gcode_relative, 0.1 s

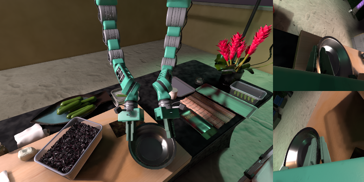R 703 116 866, 79 20 -59, -4 -93 -37, 11. L 647 286 866, 75 30 -59, 58 -73 36, 11. Base. Camera 1035 215 1388, -79 -18 -59, -23 97 1

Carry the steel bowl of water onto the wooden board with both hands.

T1 G91 G1 X-1.1 Y-0.8 Z-0.3 A0.7 B-0.9 C-0.1 S0.0
T2 G91 G1 X-0.8 Y-0.7 Z0.7 A0.3 B-0.4 C-0.1 S0.5
